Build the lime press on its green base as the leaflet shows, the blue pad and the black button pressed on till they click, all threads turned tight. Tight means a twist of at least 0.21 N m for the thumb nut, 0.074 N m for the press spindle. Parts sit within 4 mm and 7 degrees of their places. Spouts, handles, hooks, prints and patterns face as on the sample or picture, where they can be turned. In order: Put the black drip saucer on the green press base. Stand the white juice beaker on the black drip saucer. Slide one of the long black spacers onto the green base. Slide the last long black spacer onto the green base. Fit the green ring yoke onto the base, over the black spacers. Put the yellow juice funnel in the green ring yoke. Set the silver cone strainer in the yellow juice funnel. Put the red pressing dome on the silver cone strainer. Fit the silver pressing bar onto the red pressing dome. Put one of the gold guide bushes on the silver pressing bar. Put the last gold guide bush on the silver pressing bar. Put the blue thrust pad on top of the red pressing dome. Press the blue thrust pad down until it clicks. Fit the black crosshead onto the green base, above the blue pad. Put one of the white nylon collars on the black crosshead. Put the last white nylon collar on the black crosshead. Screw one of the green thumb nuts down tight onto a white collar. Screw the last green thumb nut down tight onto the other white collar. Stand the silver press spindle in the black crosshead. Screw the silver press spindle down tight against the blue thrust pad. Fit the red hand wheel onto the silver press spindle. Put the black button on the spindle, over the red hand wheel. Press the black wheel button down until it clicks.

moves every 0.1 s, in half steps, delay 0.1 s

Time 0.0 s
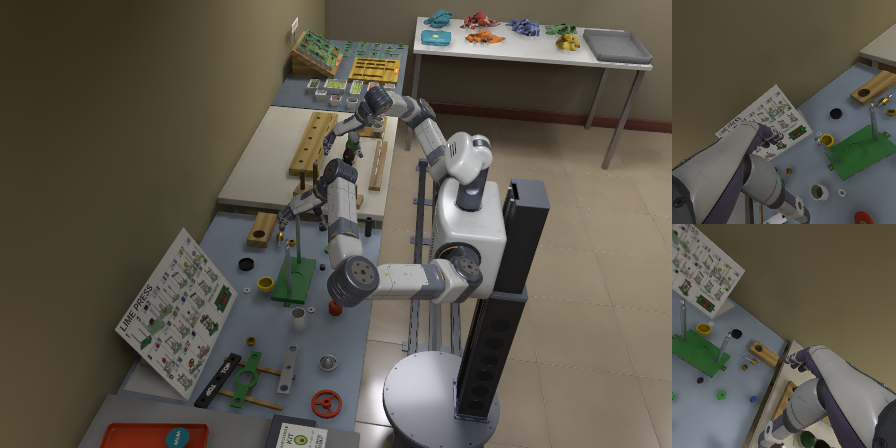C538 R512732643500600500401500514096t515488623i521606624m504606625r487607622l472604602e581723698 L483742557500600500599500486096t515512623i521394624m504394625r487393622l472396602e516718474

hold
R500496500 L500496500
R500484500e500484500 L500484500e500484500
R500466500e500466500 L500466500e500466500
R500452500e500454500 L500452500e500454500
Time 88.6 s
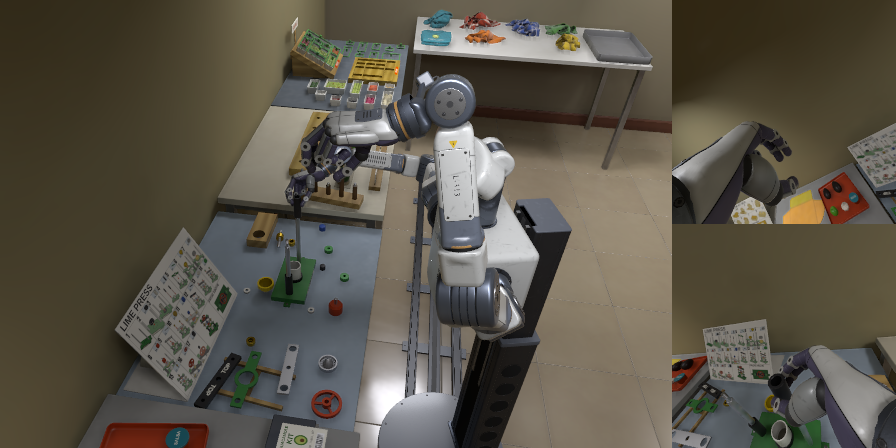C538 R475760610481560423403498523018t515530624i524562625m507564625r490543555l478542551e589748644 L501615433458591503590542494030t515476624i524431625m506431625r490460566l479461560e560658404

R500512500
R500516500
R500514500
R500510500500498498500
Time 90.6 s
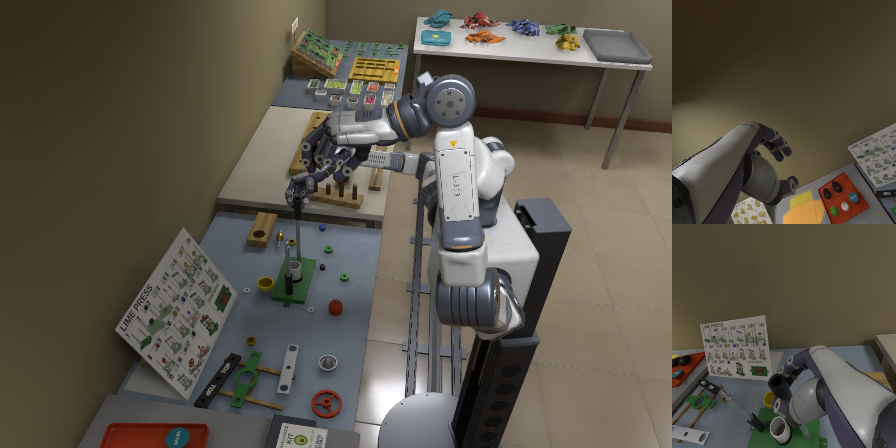C538 R475762609483562424403501523018t514530624i523562625m506564625r490543555l478542551e588746644 L501615433458591503590542494030t515476624i524431625m506431625r490460566l479461560e560658404

hold
Rt503525491i498488496m499486494
R500506500
R500496500
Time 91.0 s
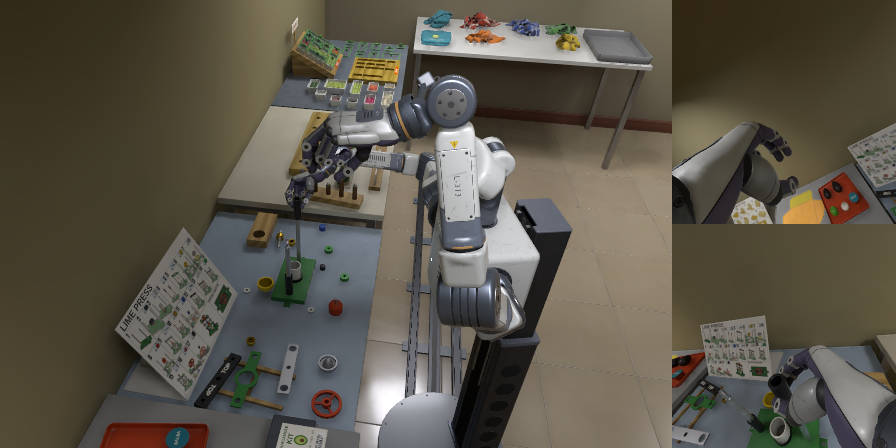C538 R475762609482562424403501523018t515530624i523562625m507564625r490543555l478542551e588746644 L501615432458591503590542494030t515476624i524431625m506431625r490460566l479461560e560658404

R500486500
R500486500
hold
hold
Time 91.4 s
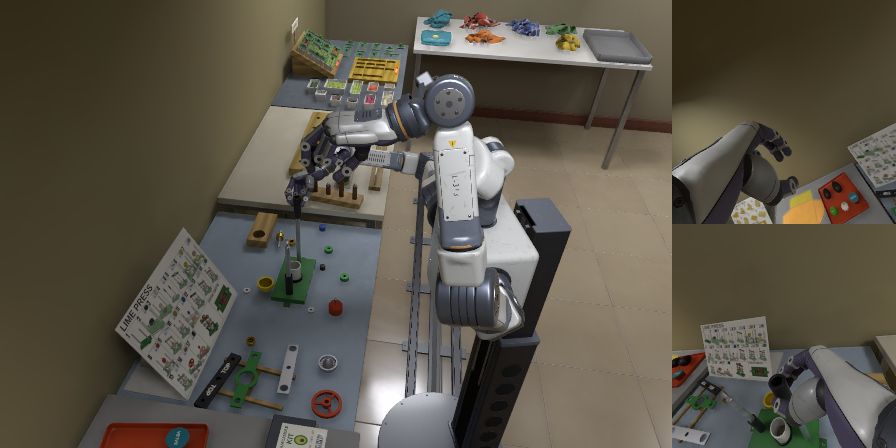C538 R475760610483562424403501523018t515530624i523562625m506564625r490543555l478542551e588746645 L501616433458591503590542494030t515476624i524431625m506431625r490460566l479461560e560658404

hold
R500506500498500502500
R500512500496500503500
R500516500
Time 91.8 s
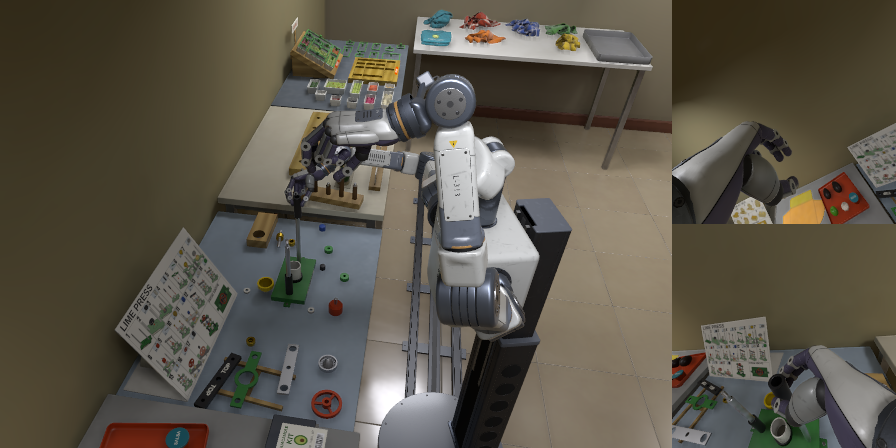C538 R475760609483562423403501523018t515530624i523562625m506564625r490543555l478542551e588746644 L501615433458591503590542494030t515476624i524431625m506431625r490460566l479461560e560658404

R500514500
R500510500
hold
hold
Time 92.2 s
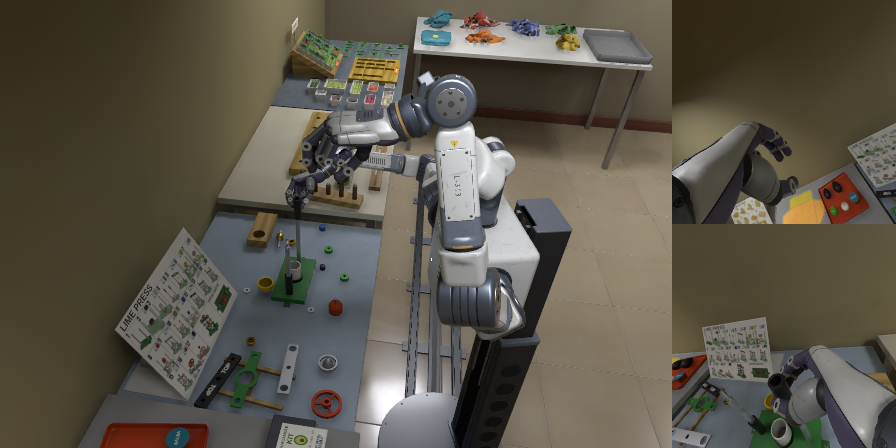C538 R475762609481560422403499523018t515530624i523562625m506564625r490543555l478542551e589748644 L501615433458591503590542494030t515476624i524431625m506431625r490460566l479461560e560658404

hold
R500496500
R500486500
R500486500
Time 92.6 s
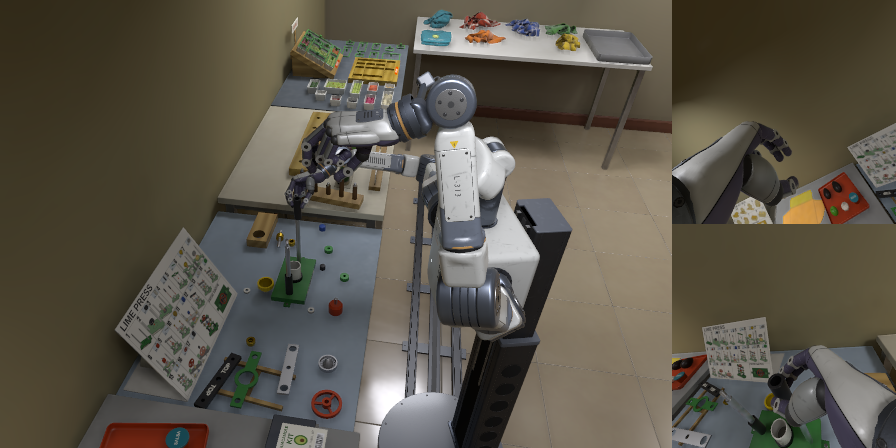C538 R475761610482560423403500523018t515530624i523562625m506564625r490543555l478542551e589748644 L501616433458591503590542494030t515476624i524431625m506431625r490460566l479461560e560658404

hold
hold
hold
R500506502500500502500
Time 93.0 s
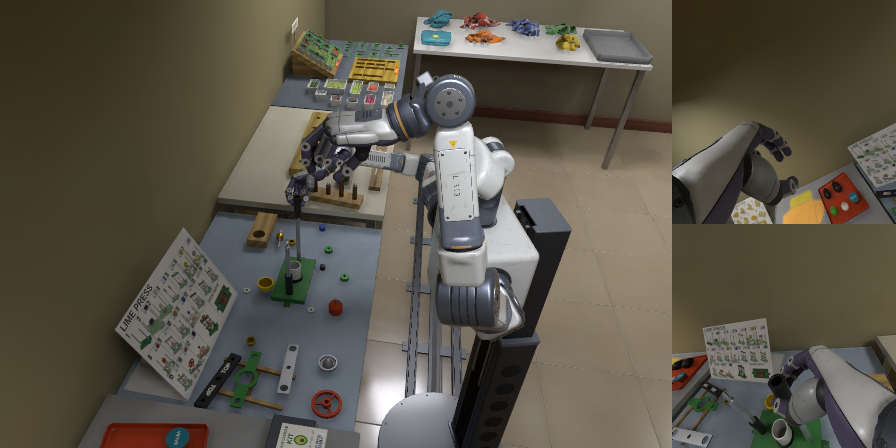C538 R475760610482561423403500523018t515530624i523562625m506564625r490543555l478542551e588747644 L501615433458591503590542494030t515476624i524431625m506431625r490460566l479461560e560658404

R497512506500500504500e504504499
R499516506e504502499
R500516502
hold
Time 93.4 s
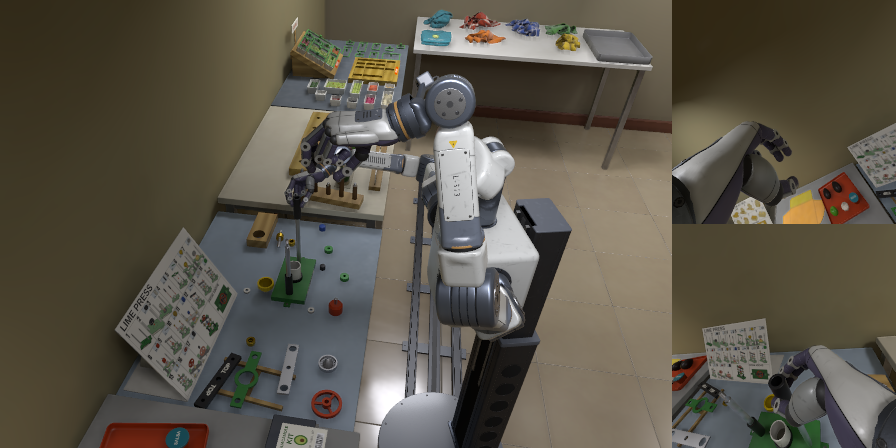C538 R474761610481560422403498523018t515530624i523562625m506564625r490543555l478542551e589748644 L501616433458591503590542494030t515476624i524431625m506431625r490460566l479461560e560658404

R500504500
hold
hold
R500520500
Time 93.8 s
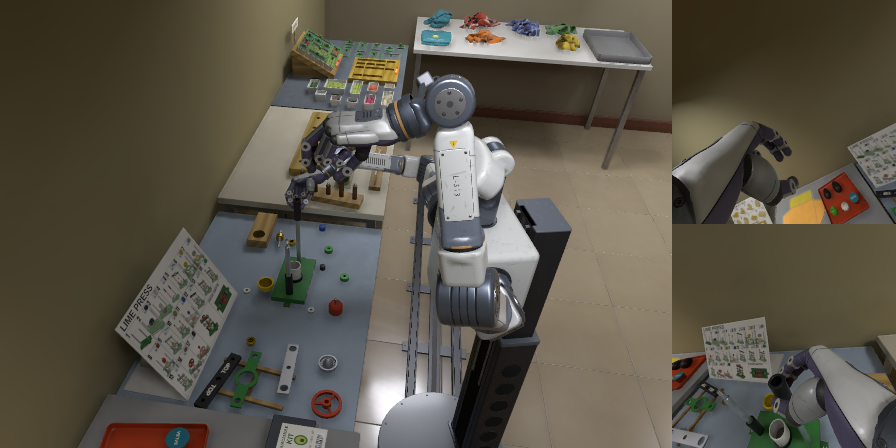C538 R475763610481560422403498523018t515530624i523562625m506564625r490543555l478542551e589748644 L501615433458591503590542494030t515476624i524431625m506431625r490460566l479461560e560658404

R500544498
R500566498
R500578500t501526490
R500584500e501526490
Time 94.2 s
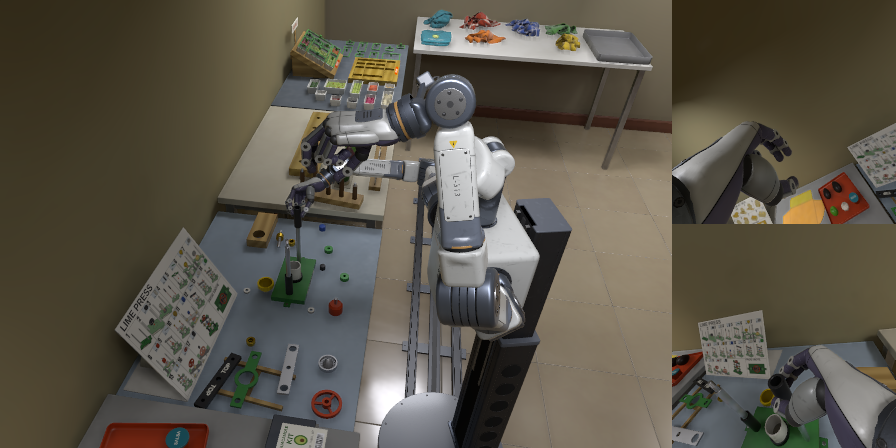C538 R474773610481560422403498523018t515530624i523563625m506564625r490543555l478542551e590751642 L501615433458591503590542494030t515476624i524431625m506431625r490460566l479461560e560658404

R500586498e499528488
R500586498e498536484
R500584500e497542479
R500584500e495544477
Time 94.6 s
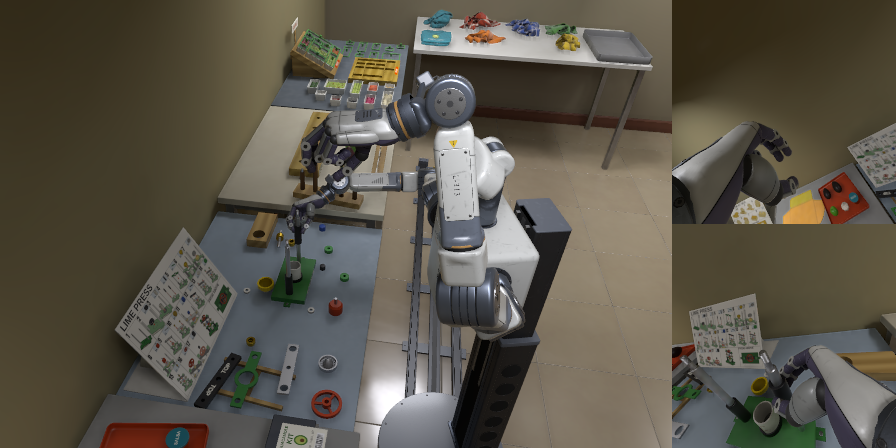C538 R474791610481560422403498523018t514530624i523562625m506564625r490543555l478542551e589757640 L501615433458591503590542494030t515476624i524431625m506431625r490460566l479461560e560658404

R500582498e493544473
R500574498e493542473
R500564500e493536477
R500548500e494526483
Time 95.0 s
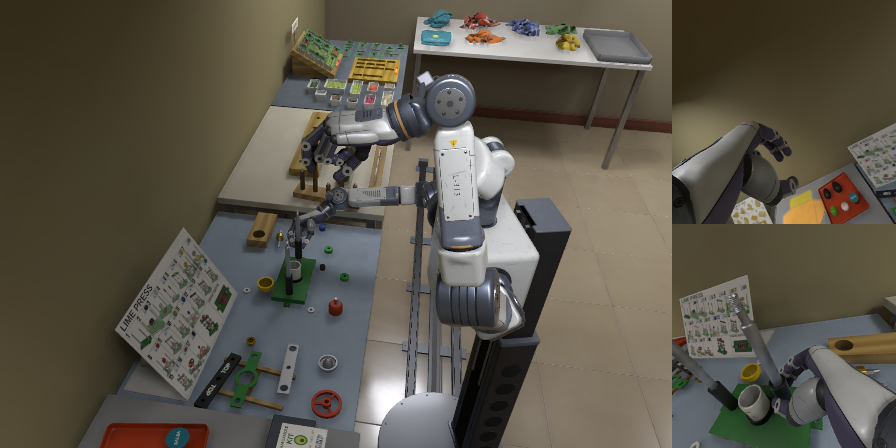C538 R474807610481560422403498523018t514530624i523562625m506564625r490543555l478542551e588767634 L501615433458591503590542494030t515476624i524431625m506431625r490460566l479461560e560658404

R500530498
R500514498
hold
hold
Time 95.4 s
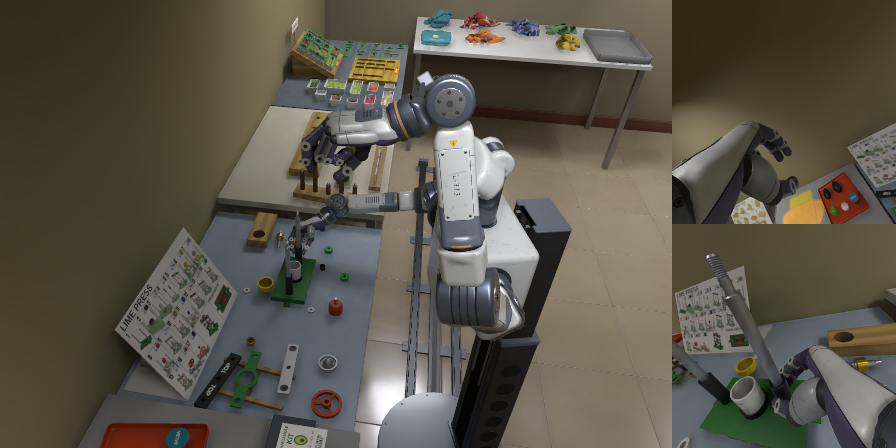C538 R474813610481560422403498523018t514530624i523562625m506564625r490543555l478542551e587771632 L501615433458591503590542494030t515476624i524431625m506431625r490460566l479461560e560658404

Re501512490
Re501534474
Rt503525490e499550458
Re496554451
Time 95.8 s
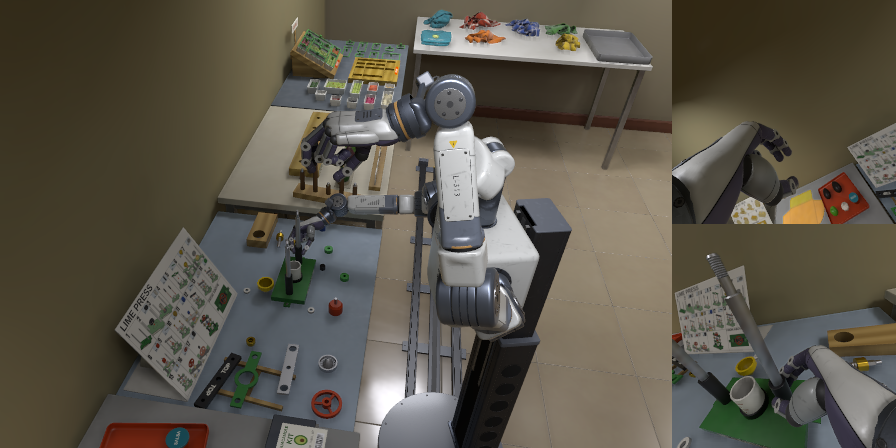C538 R474813610481560422403498523018t514530624i523562625m506564625r490543555l478542551e587774629 L501616433458591503590542494030t515476624i524431625m506431625r490460566l479461560e560658404

Re491552446
R500500500t502516496i499492498m500492497e490544452 L498512500
Rt500503500i500499500m500498500e493524473 L494542499500500496500
R500498500t500498500i500502500m500502500 L488574499501502494500
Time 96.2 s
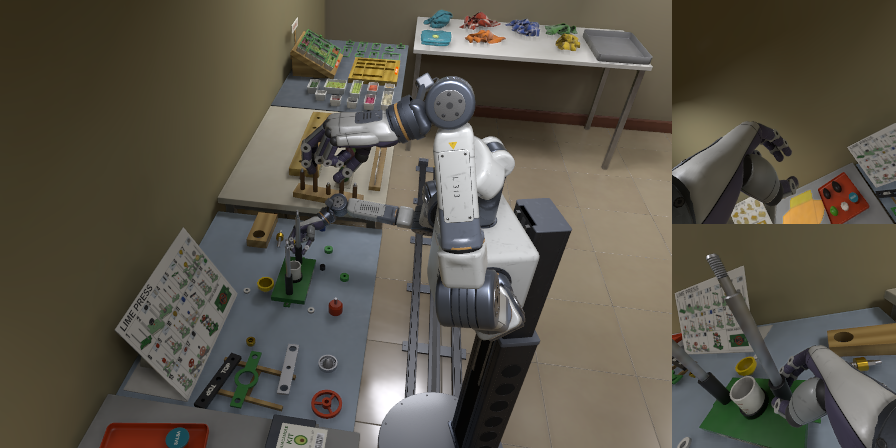C538 R474813610481560422403498523018t514530624i523563625m506564625r490543555l478542551e586784619 L501616433458591503590542494030t515476624i524431625m506431625r490460566l479461560e560659403

Rt500497500i500504500m500504500 L484598498499504492500
Rt500492500i500508500m500508500r500499501l500499501 L482610498499504492500
Rt501479500i500520500m500520500r500499502 L484614500499502490500e499570445
R503492508t501473500i500526500m500525500r500499505l500499504 L486616502499502490500
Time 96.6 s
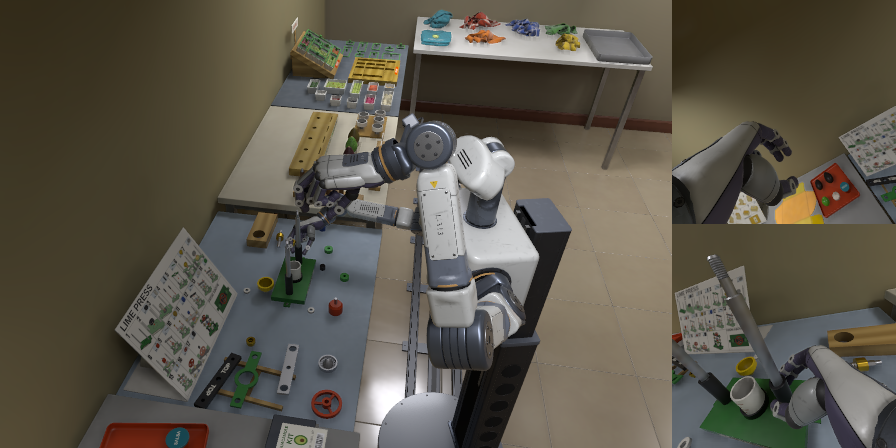C538 R474813610481560422403498523027t514526624i523567625m506569625r490543556l478542551e585785618 L498635433462592503592538492030t515476624i524431625m506431625r490460566l479461560e557671393

R508476531t501479500r500497505l501497505 L486612502499504490500
R509454541t500490500r500498506l501499506 L484612502501504492500
R504424529504498499500r500500504 L482614502501504492500
R498400504508494497500r500501503l500501503 L484614500499504490500e518558466
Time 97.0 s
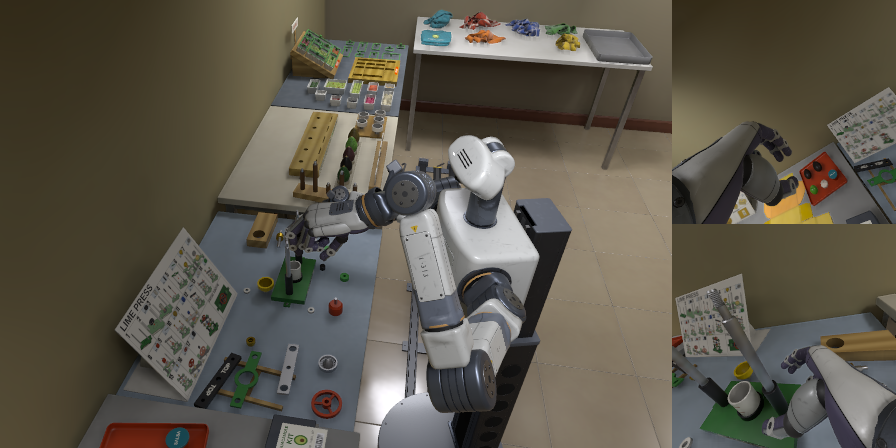C538 R476806616481560423403498523078t515500625i523593625m506593625r490540562l479539557e586782621 L494662433469595503594532490030t515476624i524431625m506431625r490460566l479461560e557686383

R494388485513494496500r500500502l500500502 L484614500499502490500e522552470
R491388475513494494500r500500502 L484614500499502490500e522554472
R490392468513494496500 L484612502499504492500e521552476
R487394462513492496500r500500501 L484612502499504492500
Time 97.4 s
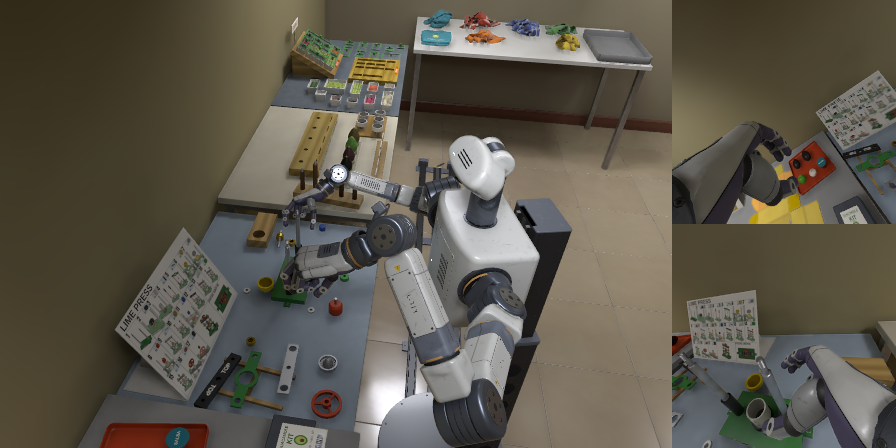C538 R475783613486568428402500519078t515500625i523593625m506594625r490541565l478539559e585772630 L491687433475597503596525488030t515476624i524431625m506431625r490460566l479461560e561698377

R484402448515492494500 L484614500499502492500
R478416431517490492500 L484608500499502492500
R475438410519488492500 L486592500499502492500
R474464402519488492500 L490566501
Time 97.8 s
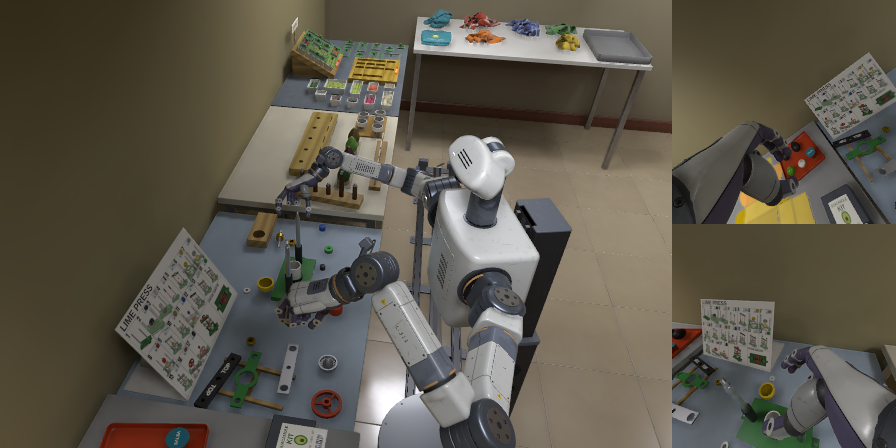C538 R471764601494576435401503512078t515500625i523593625m506594625r490540566l478539559e577759639 L488710434481598502597519486030t515476624i524431625m506431625r490460566l479461560e566708373

R478488405515490494500 L494532499500502498500
R481504413513490494500e436468498 L500508500
R481516411513490494500e423520472
R476526400515490494500
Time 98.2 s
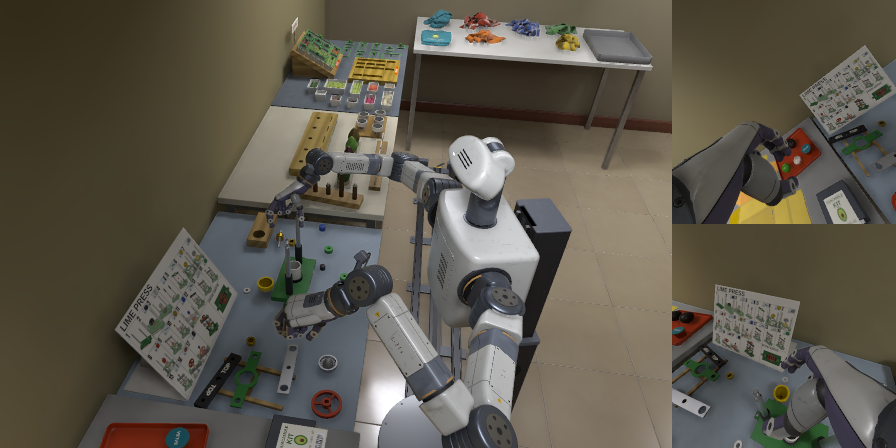C538 R467763582503583445400507505078t515500625i523593625m506594625r490540566l478539559e564745643 L488716434483598503597517485030t515476624i524431625m506431625r490460566l479461560e567711372

R473534392517488494500
R473534390517488494500
R475536390517488496500
R477538392515488496500
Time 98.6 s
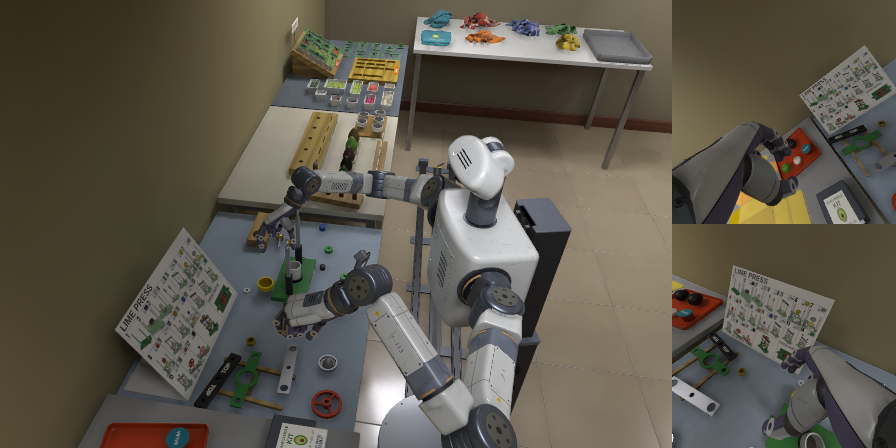C538 R462770560512589456401512498078t515500625i523593625m506594625r490540566l478539559e544755631 L487716434483598502597517485030t515476624i524431625m506431625r490460566l479461560e567711372

R479540397515488496500
R478542399517488496500
R477544396516488498500
R477548396516486500500
